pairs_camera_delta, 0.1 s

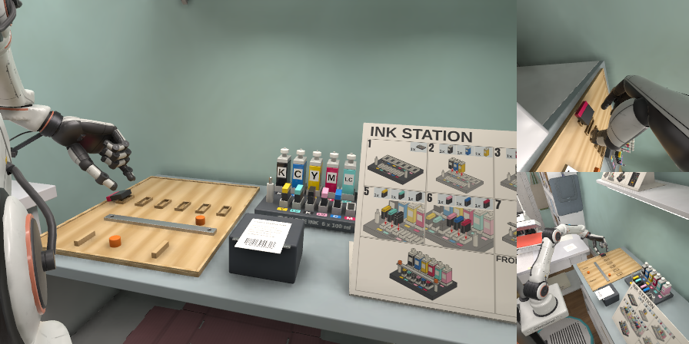R -367 19 895, 66 75 5, 21 -25 94, 37, tips 21 26 177, 21 106 178, 9 62 105, -14 57 94, -31 56 84. Base. Camera 347, 2 -96 -28

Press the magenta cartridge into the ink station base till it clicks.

position x=-16 y=+6 z=+4 rotation rx=-0.4 ry=+0.2 rz=-1.4 grip=-1 thumb thumb_x=+0 thumb_y=+0 thumb_z=+0 index index_x=+0 index_y=+0 index_z=+0 middle middle_x=+0 middle_y=+0 middle_z=+0 ring ring_x=+0 ring_y=+0 ring_z=-1 little little_x=+0 little_y=+0 little_z=+0 | base forward=+0 left=+0 turn_left=+0.0
